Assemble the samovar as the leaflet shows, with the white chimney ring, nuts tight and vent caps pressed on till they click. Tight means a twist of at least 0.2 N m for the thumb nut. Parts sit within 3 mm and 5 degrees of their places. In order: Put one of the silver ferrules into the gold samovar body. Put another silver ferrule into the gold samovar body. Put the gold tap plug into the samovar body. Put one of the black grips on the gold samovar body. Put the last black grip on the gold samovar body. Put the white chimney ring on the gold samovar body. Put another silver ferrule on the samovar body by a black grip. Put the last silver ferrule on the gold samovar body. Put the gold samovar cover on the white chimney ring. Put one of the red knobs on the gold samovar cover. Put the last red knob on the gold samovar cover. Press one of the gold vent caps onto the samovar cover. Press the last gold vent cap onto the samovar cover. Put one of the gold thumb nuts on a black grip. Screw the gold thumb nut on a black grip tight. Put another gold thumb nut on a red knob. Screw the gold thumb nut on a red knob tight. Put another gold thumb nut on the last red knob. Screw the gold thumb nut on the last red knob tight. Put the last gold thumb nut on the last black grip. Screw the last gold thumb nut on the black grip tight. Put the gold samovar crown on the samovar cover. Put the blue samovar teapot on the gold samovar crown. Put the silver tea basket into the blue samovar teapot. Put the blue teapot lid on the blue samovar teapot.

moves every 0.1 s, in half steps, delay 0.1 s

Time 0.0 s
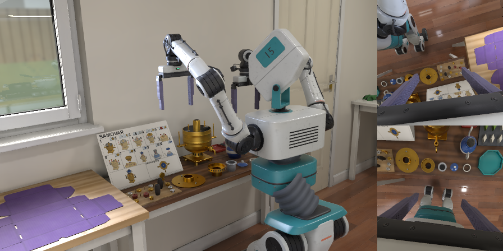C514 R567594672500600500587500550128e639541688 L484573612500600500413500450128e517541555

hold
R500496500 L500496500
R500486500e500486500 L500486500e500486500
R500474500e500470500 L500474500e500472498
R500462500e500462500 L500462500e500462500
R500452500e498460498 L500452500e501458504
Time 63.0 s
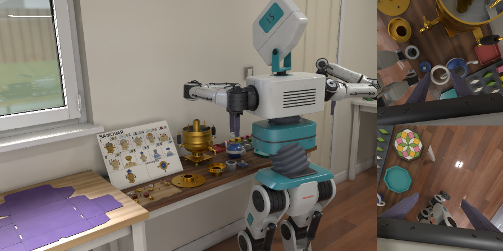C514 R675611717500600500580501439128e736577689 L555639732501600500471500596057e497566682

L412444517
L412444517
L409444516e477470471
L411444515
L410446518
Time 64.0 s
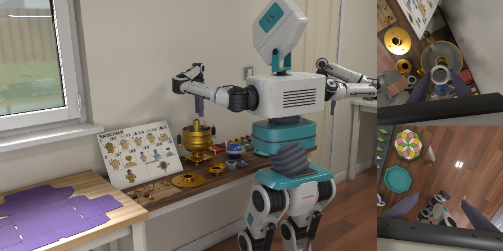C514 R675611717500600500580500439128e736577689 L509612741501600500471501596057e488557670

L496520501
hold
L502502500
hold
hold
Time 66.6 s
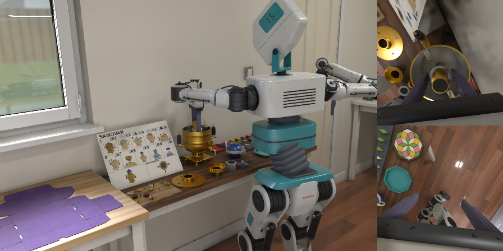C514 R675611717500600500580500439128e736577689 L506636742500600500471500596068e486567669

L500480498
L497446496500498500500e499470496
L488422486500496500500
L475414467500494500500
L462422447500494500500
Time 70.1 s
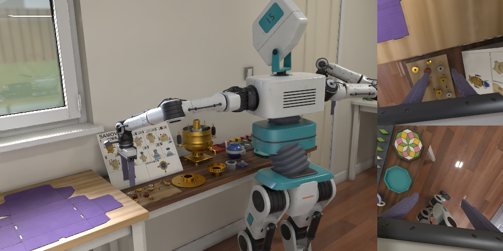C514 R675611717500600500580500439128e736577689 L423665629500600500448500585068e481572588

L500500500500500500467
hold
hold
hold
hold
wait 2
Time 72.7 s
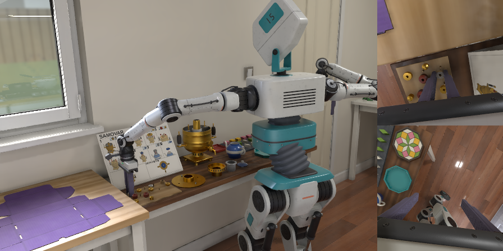C514 R675611717500600500580500439128e736577689 L423680629500600500448500585022e477573595

L513456518502502500500
L522438537502504500500
L535436557500504500500
L544440574
L549446580500504498500
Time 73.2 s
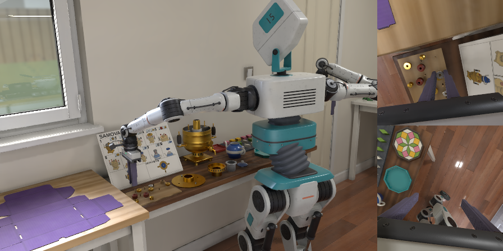C514 R675611717500600500580500439128e736577690 L429667639499600500450499586022e480571590

L551452581500504498500
L551454581500504498500
L549454582500504498500
L551454583500504498500
L551454581500504500500
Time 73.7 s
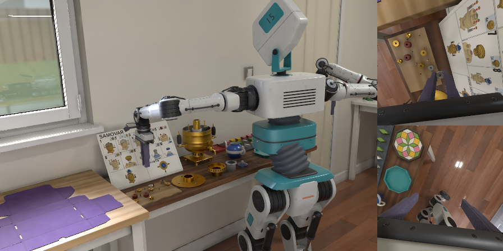C514 R675611717500600500580500439128e736577690 L443653661500600500453500588022e476571597

L549454582500504500500
L549454582500504498500
L551454583502504498500e485488561
Re502496498 L551454581502504500500e487482563
L551454581500504500500
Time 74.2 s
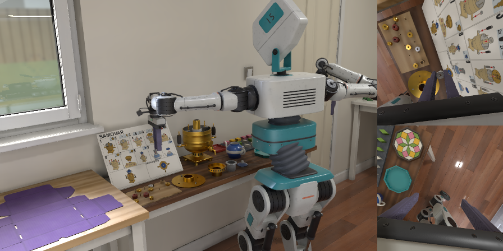C514 R675611717500600500580500439128e736577689 L456641682500600500456500590022e473569609

L549454582500504500500
L549454582500504500500
L551456581500504500500
L551456583502504500500
L549464584502504500500e514472579
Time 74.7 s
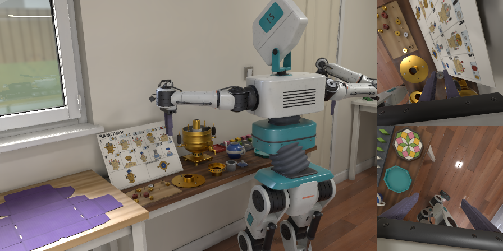C514 R675611717500600500580500439128e736577689 L470628705500600500459500591022e472564630

L547478580502504500500e518474578
L538498561500504500500e516494562
L519522530500504500500e507510531
L503526508e501508504
L500514500
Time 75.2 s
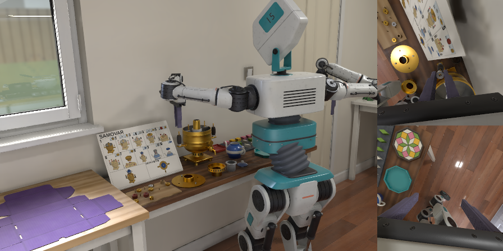C514 R675611717500600500580500439128e736577689 L480626722500600499463501593022e476561648

hold
hold
hold
L500508498
L500516500
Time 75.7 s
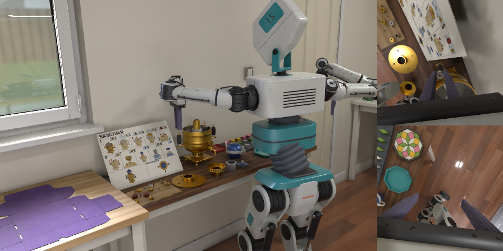C514 R675611717500600500580500439128e736577689 L480628722500600500463500593022e475562647

L500520500
L500522500
L500526500
L500526500
L498520500
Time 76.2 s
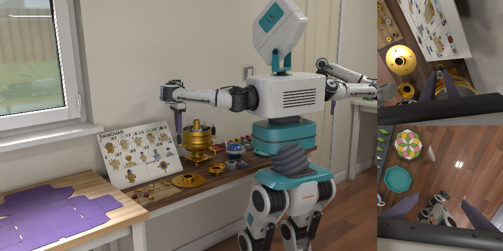C514 R675611717500600500580500439128e736577689 L480633722500600500463500593022e475564647

L500512500
L500506500
hold
hold
L500500500500500500512
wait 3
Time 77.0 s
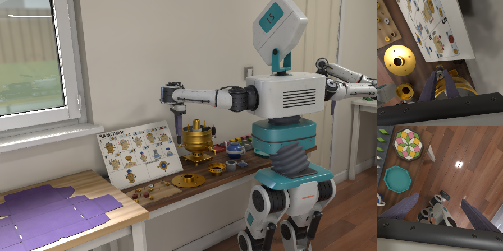C514 R675611717500600500580500439128e736577689 L480636722500600500463500593022e475565648

hold
hold
L494488489500496500500
L486468472500492500500
L476466447500490500500
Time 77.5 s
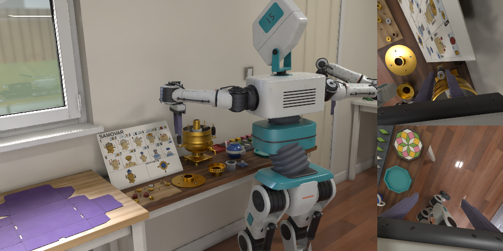C514 R675611717500600500580500439128e736577689 L479634721500600500461500592034e475565646

L464484423500488500500
L458502407500490500500
L455512402500492498500
L455518402498492498500
L455522404498490500500
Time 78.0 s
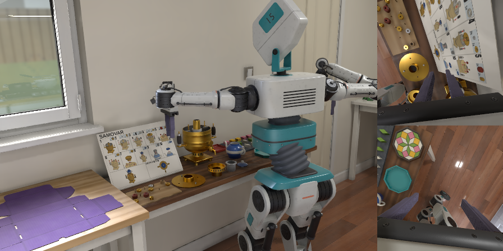C514 R675611717500600500580500439128e736577689 L467633695500600501452500588034e472567619

L457524405498490500500
L457528405500490500500
L458536407500490500500
L458542411498488500500
L459548415498488500500
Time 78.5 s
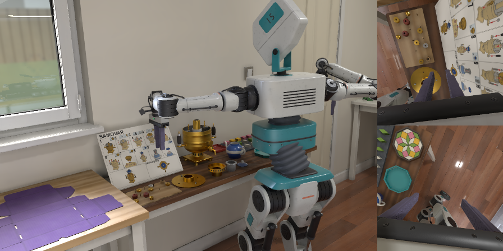C514 R675611717500600500580501439128e736577689 L457640671500600501444499583034e475570600

Re500502500 L461556417498490500500e524512446
L466564424500490500500
L470572434500488500500
L476570449498490500500
L488558474500494500500
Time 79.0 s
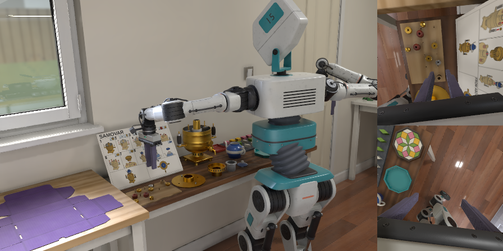C514 R675611717500600500580501439128e736577689 L447660650501600500435501576034e481572587

L495538493500496502500
L498516498
hold
hold
hold
L500522502
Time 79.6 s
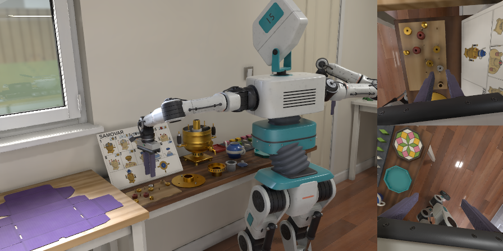C514 R675611717500600500580500439128e736577689 L446665648500600500434500575034e481572587

L502544502
L502550500
L500548500
L500544502
L500534500
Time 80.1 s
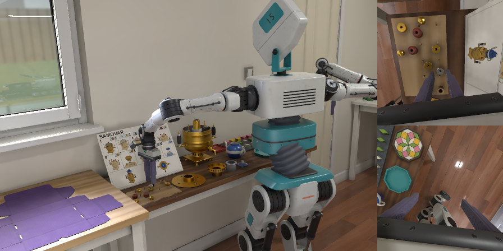C514 R675611717500600500580500439128e736577689 L446676649500600500434500575034e478572593

L500518500
L500506500
hold
hold
L500500500500500500466
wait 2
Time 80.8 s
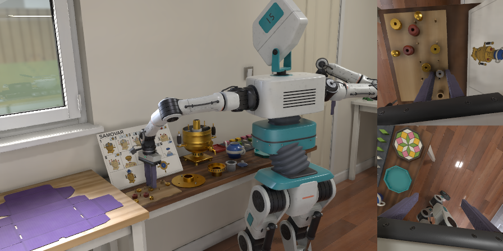C514 R675611717500600500580500439128e736577689 L446680649500600500433500575034e478572594

hold
hold
hold
L502494502
L509468509
L521442521
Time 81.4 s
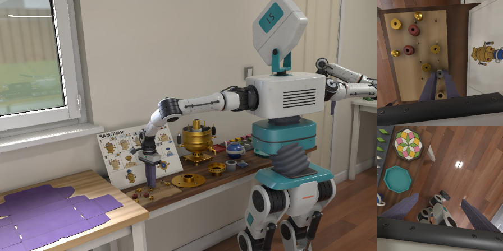C514 R675611717500600500580500439128e736577689 L446680649500600500434500575021e478572594

L543432542
L557432554
L566440561500500498500
L568444564
L568446564
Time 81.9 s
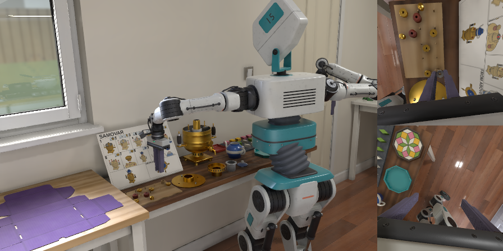C514 R675611717500600500580500439128e736577689 L458663660499600500433499575021e479571592

L571448566
L571450566
L571450566
Re500500502 L568448564e484486565
L568448564e486478571
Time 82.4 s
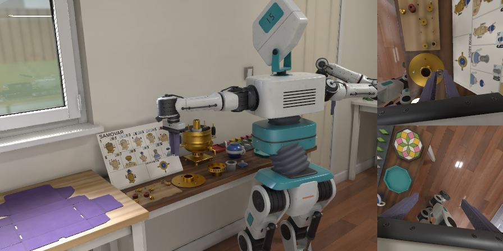C514 R675611717500600500580500439128e736577689 L478648679500600500434500575021e474571604

L569448566
L569452568
L568452573
L564452573
L562454576
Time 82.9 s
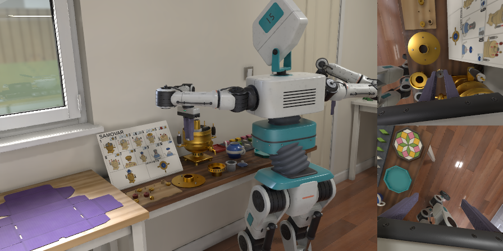C514 R675611717500600500580500439128e736577689 L497634698500600500433500575021e472564627

L561458580e520470594
L559462584e529468595
L556464587e536470592
L552468589
L548470592
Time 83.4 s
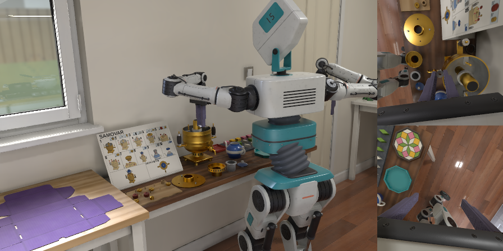C514 R675611717500600500580500439128e736577689 L514622720500600499434501575021e479556654

L545474594
L543480599
L542490601
L539500597
L533524586e572510562
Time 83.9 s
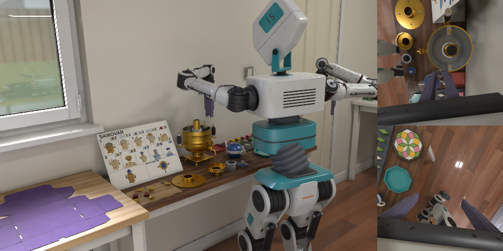C514 R675611717500600500580500439128e736577689 L527616747501600499433501575021e496553679

L524548567
L512552539
L500544514
L496524503
hold
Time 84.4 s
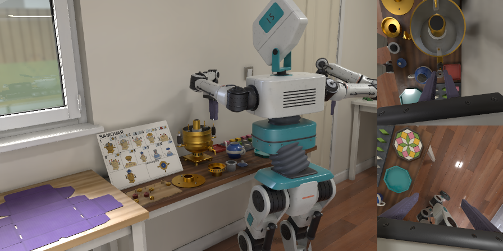C514 R675611717500600500580500439128e736577689 L533626761500600500434500575021e509559690

hold
L498510500
L498518498
L498522498
L500522500
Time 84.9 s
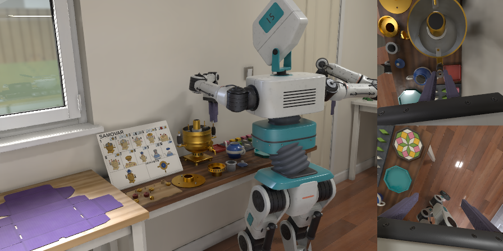C514 R675611717500600500580500439128e736577689 L532629761500600500434500575021e509561690

L500526500
L500528500
L500522500
L500512500
hold
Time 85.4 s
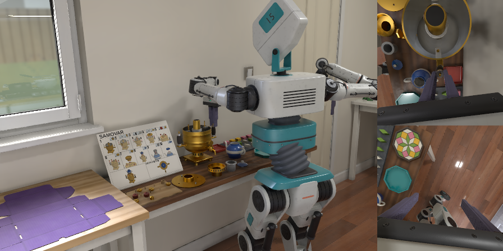C514 R675611717500600500580500439128e736577689 L532635761500600500434500575021e508564690

hold
L500502500500500500540
L500502500500500500540
L500502500500500500540
L500502500500500500540
L500502500500500500540
L500500500500500500526
